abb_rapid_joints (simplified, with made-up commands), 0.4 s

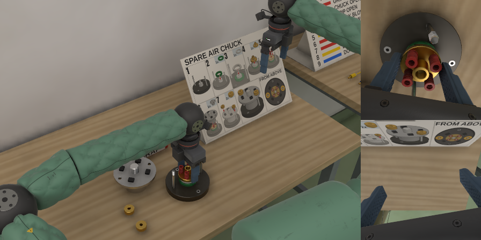R joints 18 110 1 103 113 -104 13, 532 -680 245, 0 0 -100, 0 -100 0, 110. L joints 106 5 -90 107 105 -87 -2, 534 -253 57, 0 0 -100, -97 23 0, 58. Torso joints 448. Camera -40 418 986, 52 -57 -64, -75 -67 -1
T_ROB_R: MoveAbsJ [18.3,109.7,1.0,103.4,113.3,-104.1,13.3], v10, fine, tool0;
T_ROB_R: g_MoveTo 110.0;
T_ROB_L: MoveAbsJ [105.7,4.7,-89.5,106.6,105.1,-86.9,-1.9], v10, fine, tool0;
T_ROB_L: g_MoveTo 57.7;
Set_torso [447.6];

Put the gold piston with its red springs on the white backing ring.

T_ROB_L: MoveAbsJ [105.5,4.7,-89.7,106.6,104.9,-86.8,-1.9], v10, fine, tool0;
T_ROB_L: g_MoveTo 50.2;
